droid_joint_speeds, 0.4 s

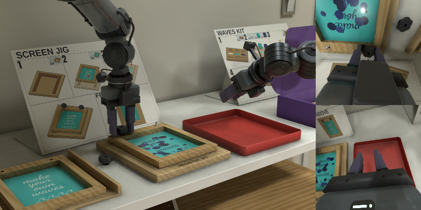R joints 41 46 -102 113 37 -56 -122, 459 -133 124, 78 13 -62, 17 -99 0, 34. L joints 68 25 -100 68 -65 -11 -45, 518 183 55, 0 0 -100, -4 100 0, 41. Torso joints 687. Base. Camera -548 622 450, 85 -44 -27, -46 -89 -1

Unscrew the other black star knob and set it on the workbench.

[0.00, 0.00, 0.00, -0.01, 0.00, 0.01, 0.00, 0.64, 0.27, -0.09, -0.54, 0.06, 0.27, 0.31, -1.91, 0.57, 0.003, 0.000, 0.000, 0.000]
